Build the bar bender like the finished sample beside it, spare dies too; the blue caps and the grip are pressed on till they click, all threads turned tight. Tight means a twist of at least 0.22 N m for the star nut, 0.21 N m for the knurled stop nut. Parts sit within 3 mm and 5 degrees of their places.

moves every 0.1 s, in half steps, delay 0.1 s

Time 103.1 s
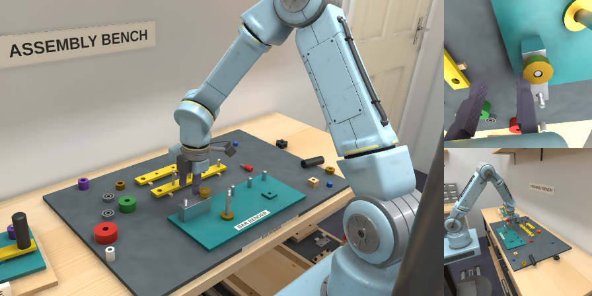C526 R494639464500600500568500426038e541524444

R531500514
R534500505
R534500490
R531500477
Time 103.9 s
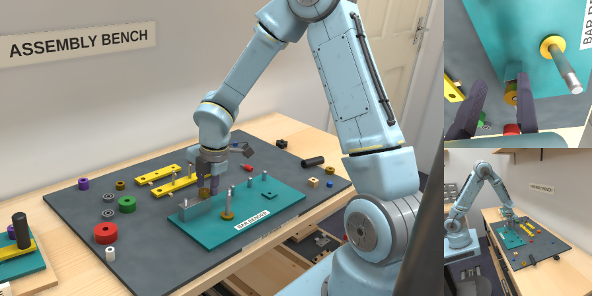C526 R504639462500600500567500426038e546521443

R472500474
R470500482
R467500494
R467500506
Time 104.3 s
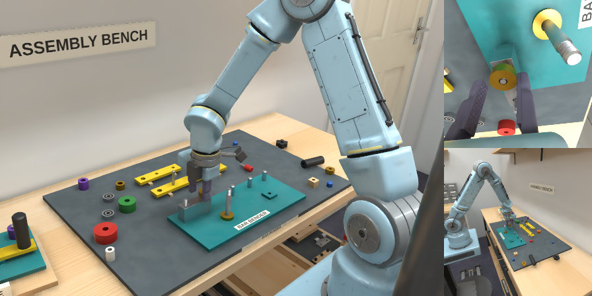C526 R498639456500600500568499426038e543521440

R472500520
R481500526
R493500529
R503500530
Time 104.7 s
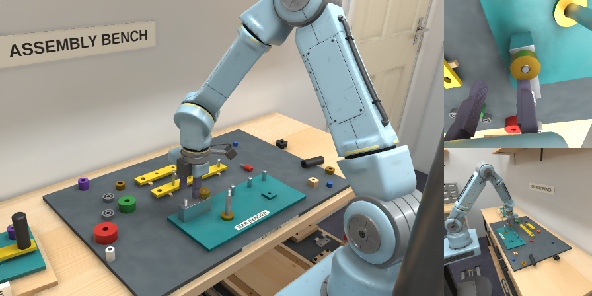C526 R493639460500600500568500426038e540523442

R517500531
R527500525
R530500514
R532500502
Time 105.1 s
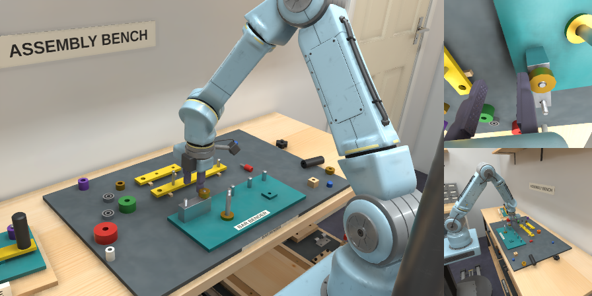C526 R496639466499600500568500426038e543524445

R534500490
R531500477
R518500470
R508500467
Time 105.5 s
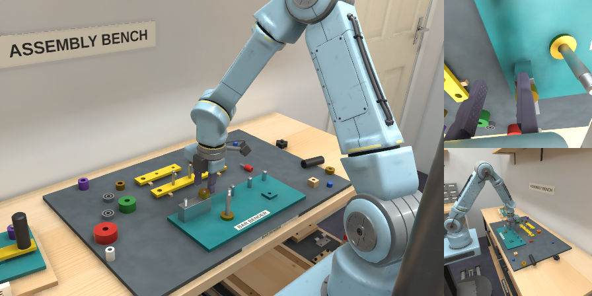C526 R503639465500600500567500426038e546522444

R493500463
R482500466500498500477
R482500481500500502500
hold
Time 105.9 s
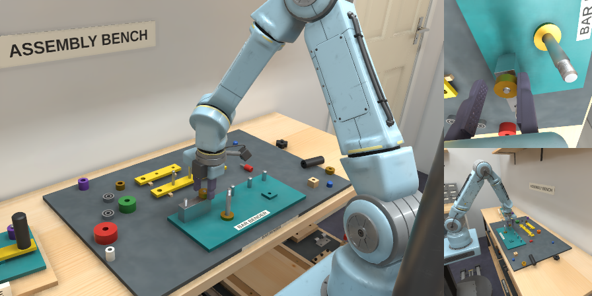C526 R501639458500600500568500427035e544520441

hold
hold
hold
R500500500500508500500
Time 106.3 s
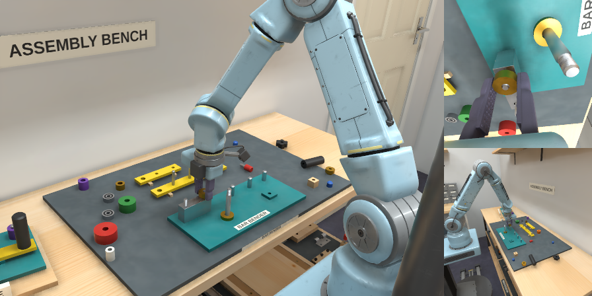C526 R501639458499600500568500426025e544521441

R497500497500546500500
R491500494500588500500
R489500495498610500500
R487500495498616500500
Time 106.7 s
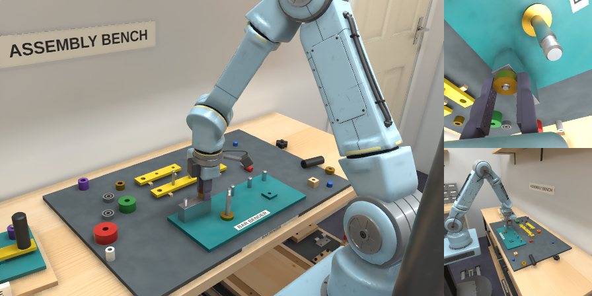C526 R500639458499600500532500405025e542520438

R486500498500618500500
R485500502500616500500
R489500503498616500500
R489500503498608500500
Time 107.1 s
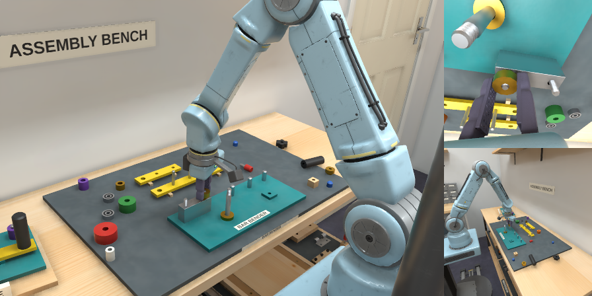C526 R497639458499600500450500413026e535520432

R491500502500568500500
R496500499500528500500
hold
hold
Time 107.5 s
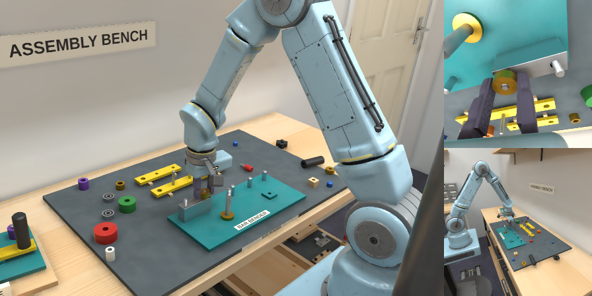C526 R496639459500600501419500441027e531520429

R496500499498538500500
R493500502498570500500
R493500502498554501500
R494500499500518502500
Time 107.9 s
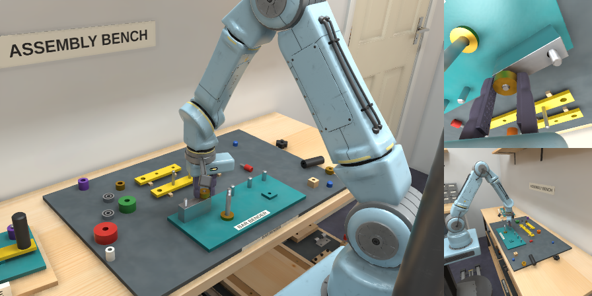C526 R496639460500600501405501468026e529520427

hold
hold
R495500495500502500510
R493500494498502500508
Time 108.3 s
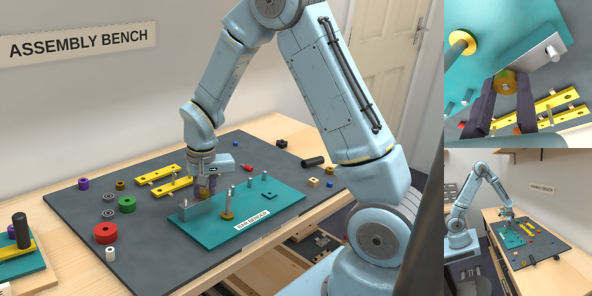C526 R496639460500600501404500471025e529520427

R495500495498500501500
hold
hold
R496500499
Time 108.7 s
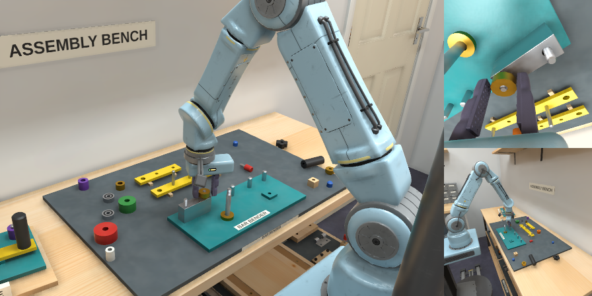C526 R496639460500600500404500471033e529521427

R498498500
R502480500
R511462507500498500504
R541468525500492500500
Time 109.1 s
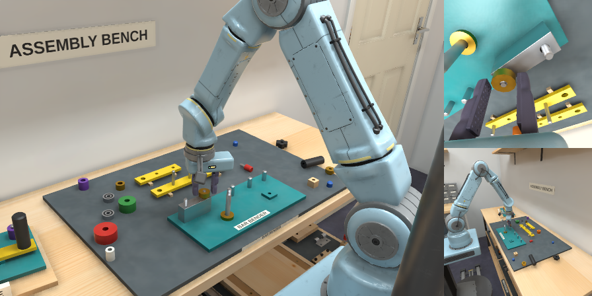C526 R496636460499600500404500471034e530520426

R572486543500482500500
R591500554500474500500
R595508555502468500500
R595512557502468499500
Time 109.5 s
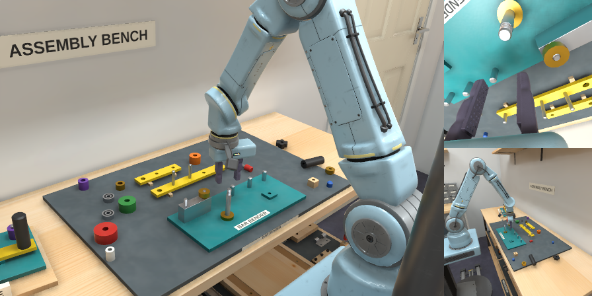C526 R511634469499600500410499457037e539516429

R597512558500470498500
R597512558500470500500
R597512556500472500500
R599510558500472500500
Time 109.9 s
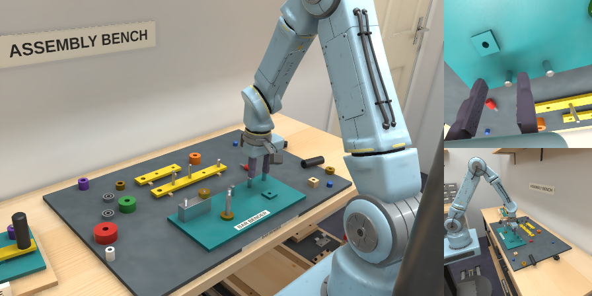C526 R532636481499600500422500438037e551517439

R595510557500470500500
R595512555500470498500
R595512557502472499500
R597510558502472500500
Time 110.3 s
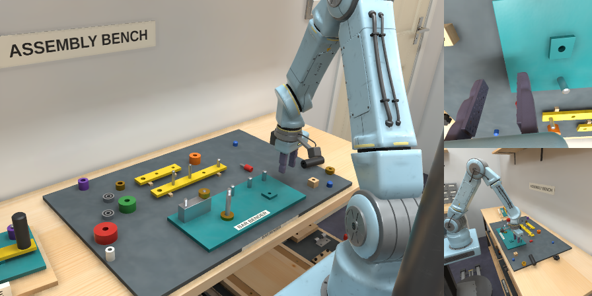C526 R553639494500600500438500422037e564520448

R595510555500472500500
R597512556500472500500
R593512557502472500500
R588510551500474500500
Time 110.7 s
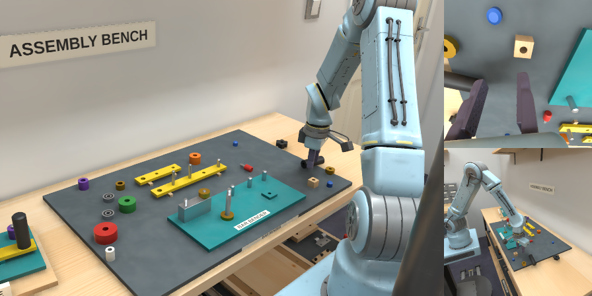C526 R574641506499600500455499411037e579525455

R575508544500478500500
R552506532502484500500
R529502518502492499500
R511500507500496498500
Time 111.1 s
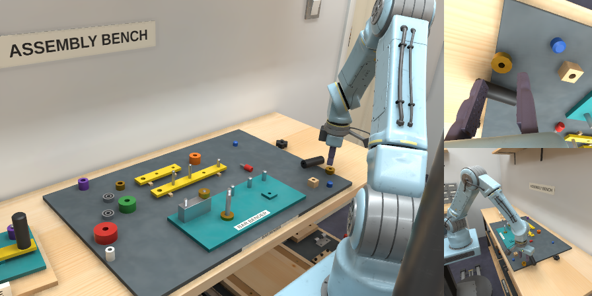C526 R588643514499600500469500405037e590530460

hold
hold
hold
hold
R500516500
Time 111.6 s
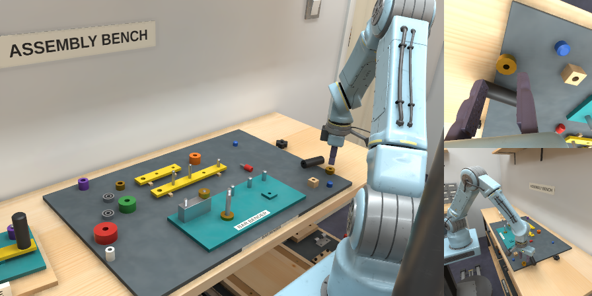C526 R589643514500600500470500405037e591530460

R500532498
R500540500
R500538500
R500530500
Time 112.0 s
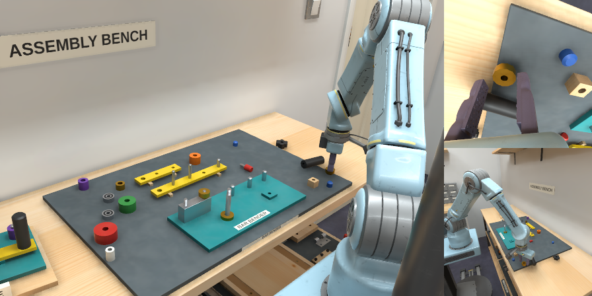C526 R589649514500600500470500405037e591533463

R500518500500502500478
R501504502
R501500504500500500500
R501500502
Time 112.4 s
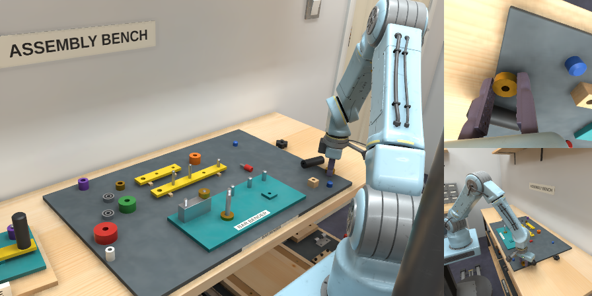C526 R589653515500600500469500405026e591536465

hold
hold
hold
hold
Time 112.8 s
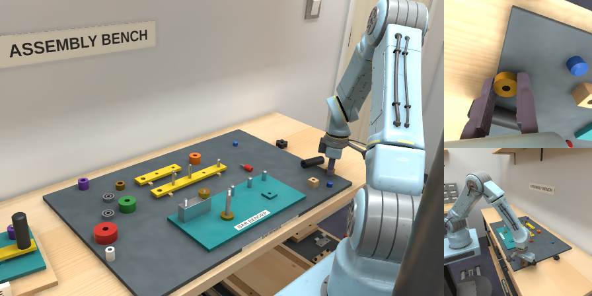C526 R589653515500600500469500405025e591536465

R495478497
R486458490500498500500
R465452475500492500500
R448460462500484500500
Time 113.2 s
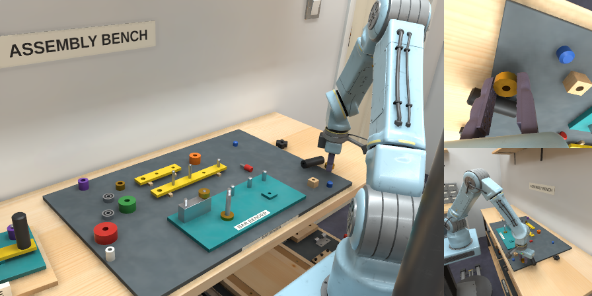C526 R587647513500600500471500404025e591533463

R444470461500470500500
R449480464500456500500
R441486456498452500500
R424484443500450500500
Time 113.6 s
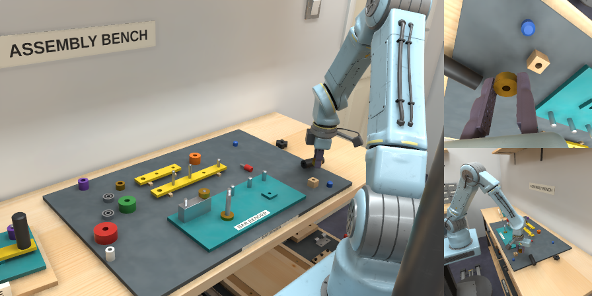C526 R575641505500600500496500400025e586526456

R413482438500450500500
R416480439500452500500
R414480439500450500500
R416482439500452500500
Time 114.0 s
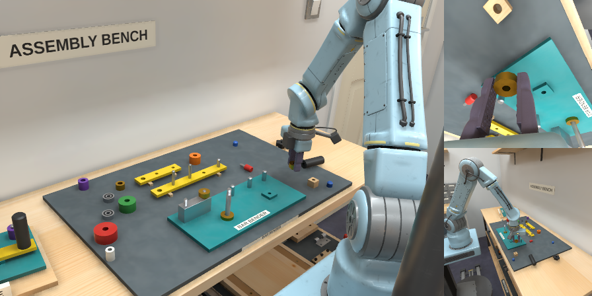C526 R557637492500600500533500406025e579520449

R413482438498450500500
R414482439498452500500
R413482436500450500500
R413480436500450502500
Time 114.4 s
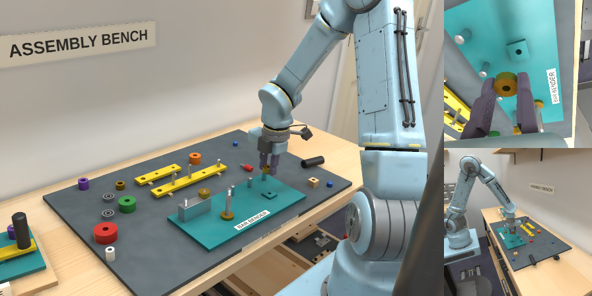C526 R538633479500600500565500424025e571516443

R415480437500452502500
R414480439500452500500
R413482438500450500500
R416482439500450500500
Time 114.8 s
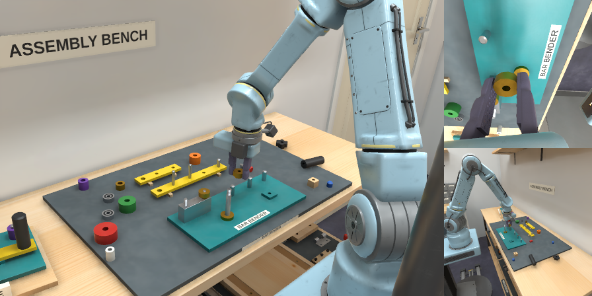C526 R519629465500600500588500453025e564514438

R432486452500452500500
R444492461498452500500
R447502464498462500500
R446510461500476502500
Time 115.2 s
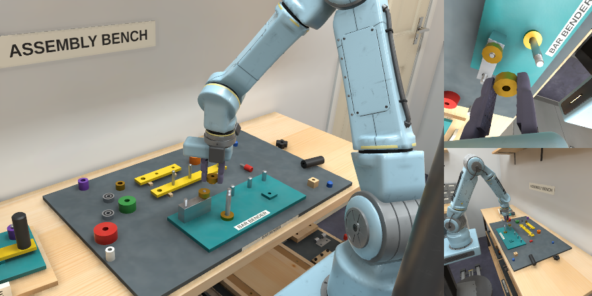C526 R505627455501600500599499487025e557514437

R458518469500488502500
R479524484
R491520496
R497512497
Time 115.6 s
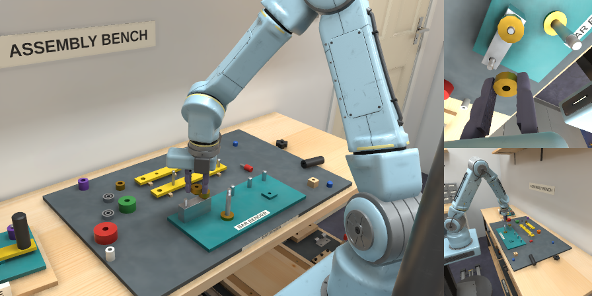C526 R498631449500600499600500496025e551517439

R500504500
hold
hold
R482500506502500499500
R466502512
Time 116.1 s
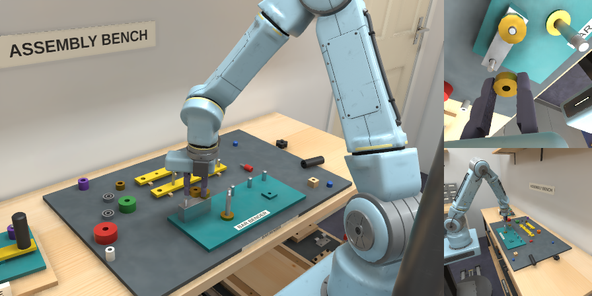C526 R497632449500600499600500495025e549518440

R470512511502500499500e477518517
R486520505
R496522501
R498522500
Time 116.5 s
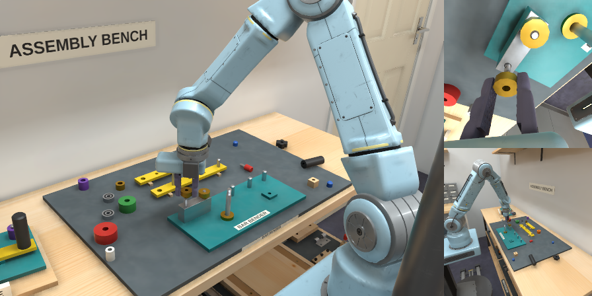C526 R492634451501600501600499495025e545521442

R500518500
R500516500
R500510500
hold
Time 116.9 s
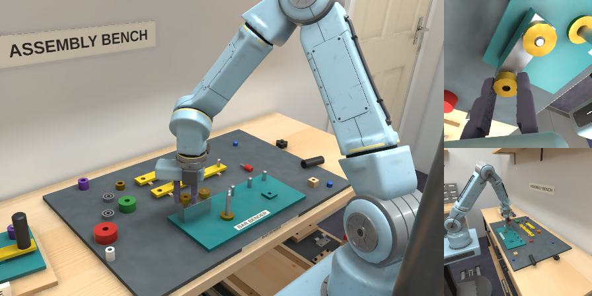C526 R492638451501600501600499495025e542523444

hold
R499504498500540500500
R498502491500582500500
R494502490500602500500
